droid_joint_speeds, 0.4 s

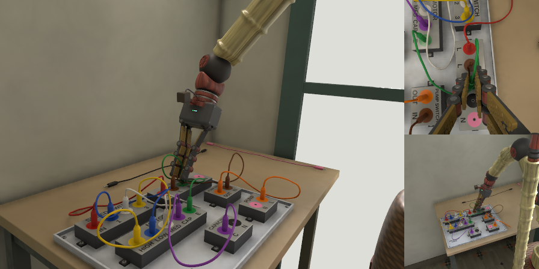R joints -14 31 9 100 37 43 69, 593 255 66, -4 41 -91, 99 11 0, 10. Torso joints 140. Camera 107 737 316, 65 -73 -22, -74 -67 6

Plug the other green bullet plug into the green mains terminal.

[0.01, -0.03, -0.02, 0.00, -0.03, 0.04, 0.03, 0.81, 0.000]
